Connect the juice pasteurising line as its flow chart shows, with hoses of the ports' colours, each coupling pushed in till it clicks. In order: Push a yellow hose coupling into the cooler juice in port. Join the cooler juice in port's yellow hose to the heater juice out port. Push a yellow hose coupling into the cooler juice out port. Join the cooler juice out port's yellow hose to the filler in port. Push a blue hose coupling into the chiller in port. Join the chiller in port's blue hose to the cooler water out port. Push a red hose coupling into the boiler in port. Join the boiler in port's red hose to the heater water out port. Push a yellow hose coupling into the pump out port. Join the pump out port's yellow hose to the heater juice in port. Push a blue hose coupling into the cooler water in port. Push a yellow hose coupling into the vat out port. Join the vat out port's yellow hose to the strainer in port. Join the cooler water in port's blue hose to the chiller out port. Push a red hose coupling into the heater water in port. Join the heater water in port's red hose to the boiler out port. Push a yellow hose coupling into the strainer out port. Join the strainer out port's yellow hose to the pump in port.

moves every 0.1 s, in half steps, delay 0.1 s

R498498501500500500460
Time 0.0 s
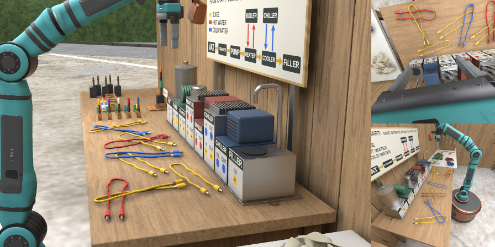C514 R486523586500600500468500595110

R495510503501494498460
R493528509501484498460
R487560517501466498460
R482596528499446504460
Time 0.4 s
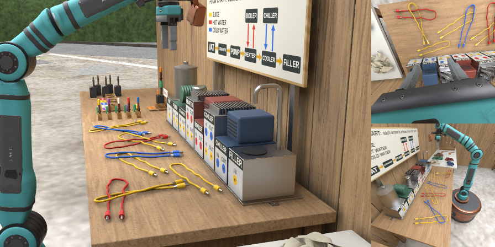C514 R486526587500600500463500593058

R478626535493430509471
R476646541488418513500
R474654542483414516500
R473658544481412515500
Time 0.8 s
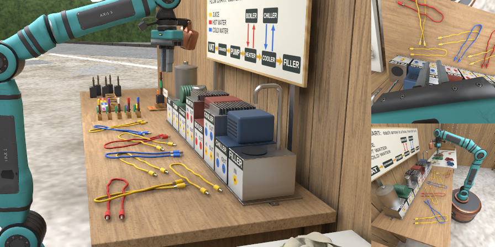C514 R482550594495600494426501567019

R473658544482412514500
R473658544481412509500
R474658542482412505500
R474656542482412503500
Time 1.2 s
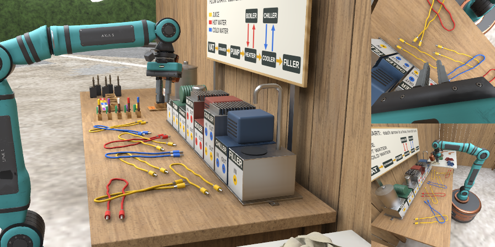C514 R478577601496598480403500523019

R474656542483412501500
R473656544484410500500
R473654544485412496500
R474648542485416494500
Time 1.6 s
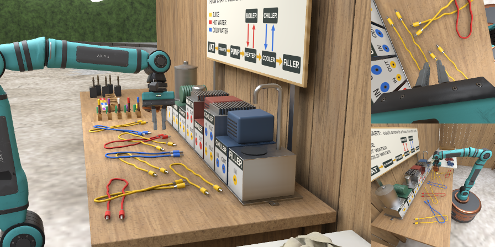C514 R474603608508595470404500473019

R478626535487428494500
R482598526491446495500
R489560516497468497500
R494530507501484498500
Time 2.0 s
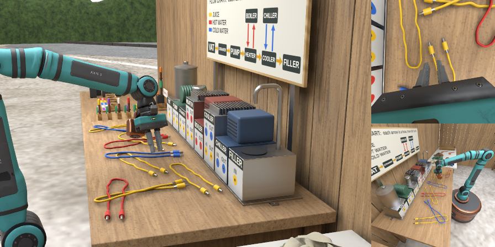C514 R471621613521593469419499442019

hold
R498502499
R498500499500500500500
hold
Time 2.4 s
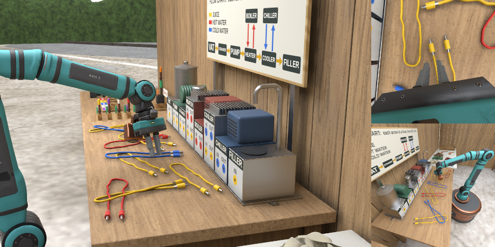C514 R471622613523593470420500440019

R499502498
R503516490
R507534481500498500500
R510548478
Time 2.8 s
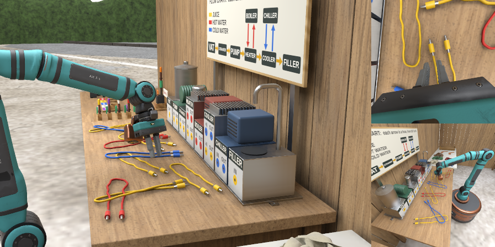C514 R472625612522593470420500440019

R513550477
R510544480
R508534486
R504520493
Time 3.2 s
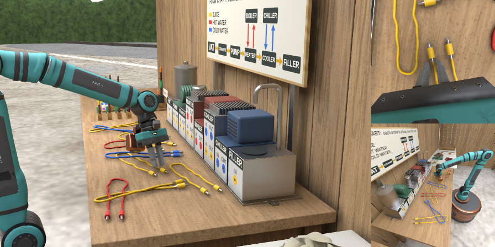C514 R474633609523593470421500439019

hold
hold
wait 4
R497496497
hold
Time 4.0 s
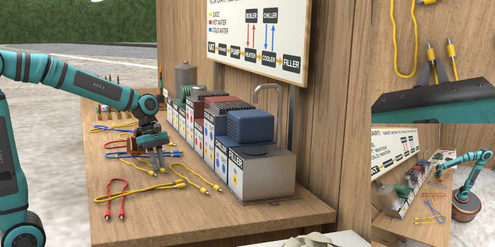C514 R474634609523593470421500439019

hold
hold
R498498499500500500481
hold
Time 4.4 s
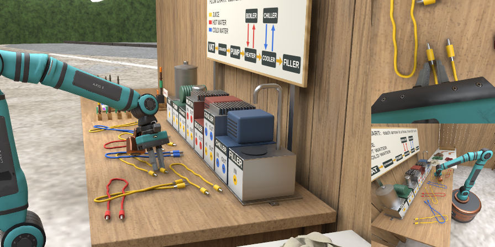C514 R474634609523593470421500439019

hold
hold
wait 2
R500484500500498500500
R502470501500496500500
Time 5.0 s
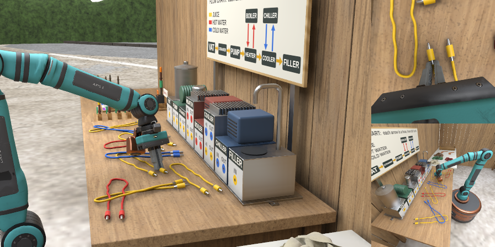C514 R474634609523593470421500439008

R511444505498484499500
R522424510498468499500
R538418519496444501500
R551426525493422502500
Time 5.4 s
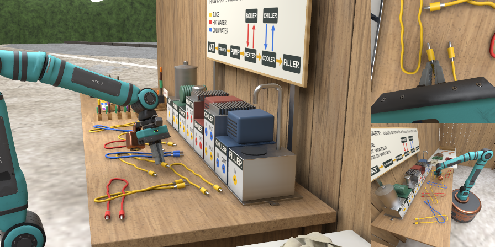C514 R476627609525593471426499433008

R562448530491408502500
R568470531492400500500
R570492532492398500500
R569510534492402498500
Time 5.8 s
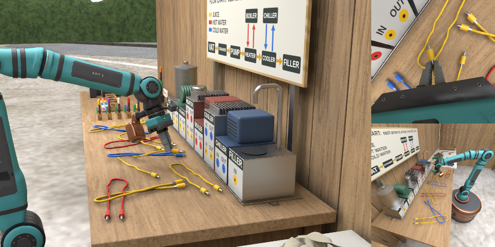C514 R485617614534592482464495407008

R569522530492416498500
R563528526495432496500
R551524518497456497500
R534516512
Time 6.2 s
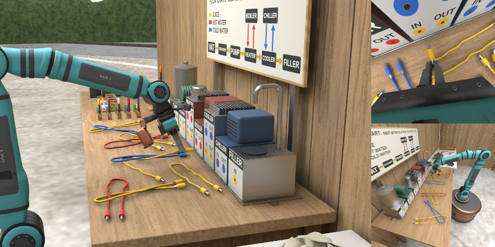C514 R498621619540592498517491402008

R519506507
hold
R502498501
hold
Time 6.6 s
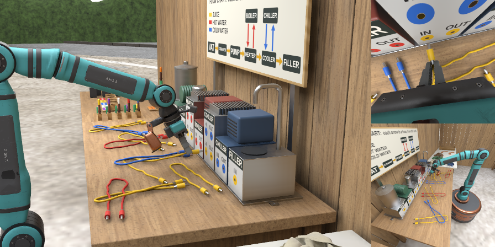C514 R501623621541591501523490403008

hold
R504500499500498500500
R510502501501498498500
R516502502
R518500503
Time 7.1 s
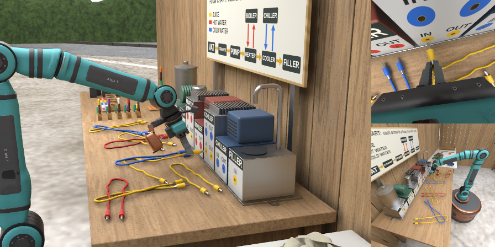C514 R502623621541591501524490403008

R518498503
R514496502
R508496502
R504496501
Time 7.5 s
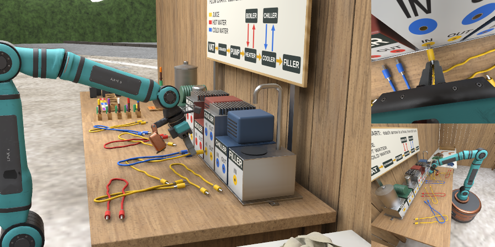C514 R505623621541591501524490403008

hold
hold
R510498503
R518498503499498496500
R526498505
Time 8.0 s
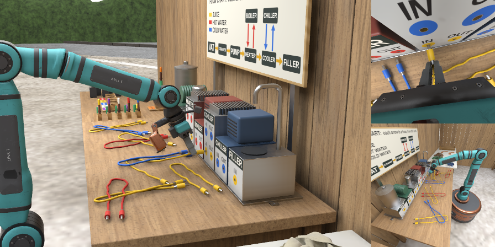C514 R505623622541591501524490403008

R528498506
R529498508502500494500
R531500509
R529500506
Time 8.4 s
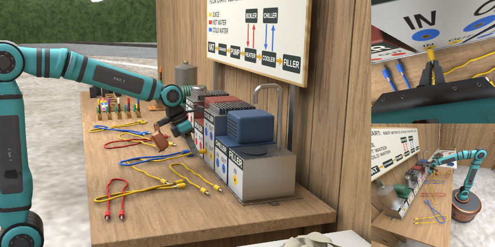C514 R507623622540591500524490403008

R522500504
R516500502
R508502500
R501502498502500494500
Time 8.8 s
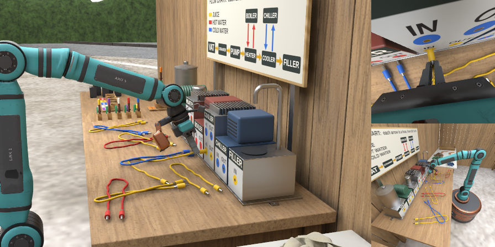C514 R508623622540592501524490403008

R495502496501500496500
hold
R495502496
hold
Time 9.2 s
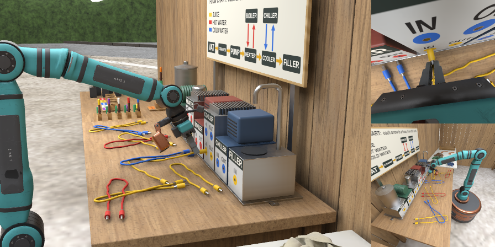C514 R508623622542591501524490403008

hold
R496496499500500500500
hold
R496496499
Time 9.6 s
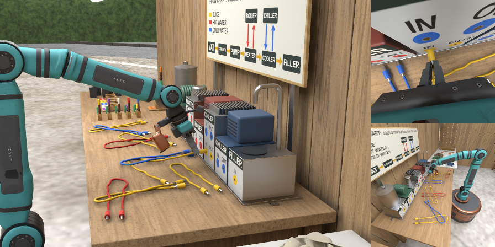C514 R508623622543590501524490403008

hold
R496496499500500500517
hold
hold
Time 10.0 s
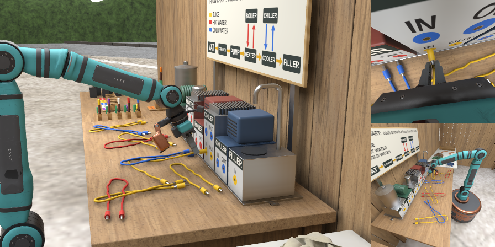C514 R508623622542591501524490403020

hold
R498496499
R492490498499500502500
R487476496499502502500
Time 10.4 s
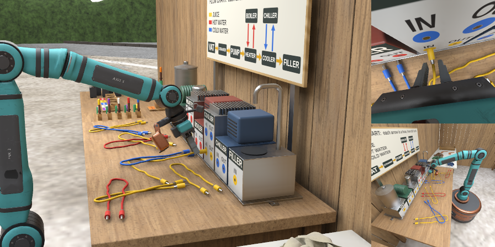C514 R507622622542591501524490403025

R477458492499504502500
R467446483500514500500
R451444461502534501500
R432452437506558502500
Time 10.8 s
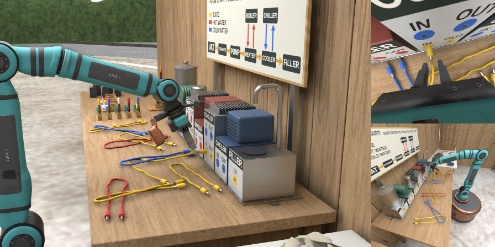C514 R503615620542591498517491402025

R415466412507582504500
R404480396510600503500
R399498387510610503500
R399520387508610500500
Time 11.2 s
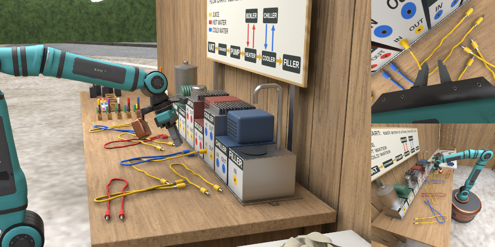C514 R488611604535592484467496406025

R405542395506602500500
R419556411504586499500
R440558433504562499500
R462546458502540499500
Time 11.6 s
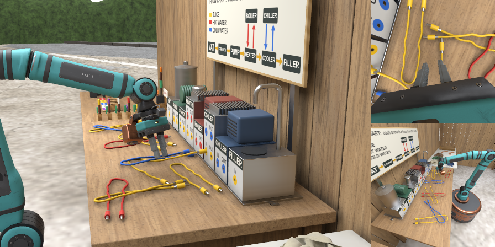C514 R475619589524593472426499433025

R479528478
R490512491500510500500
hold
hold
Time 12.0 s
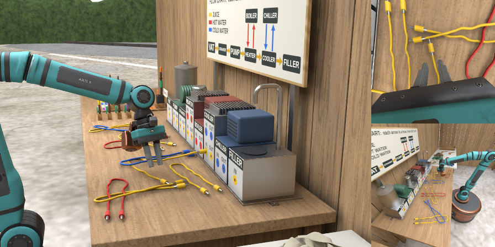C514 R473623587522593470420500440025

hold
R504516493500498500493
R511532484
R514548479
R514550479
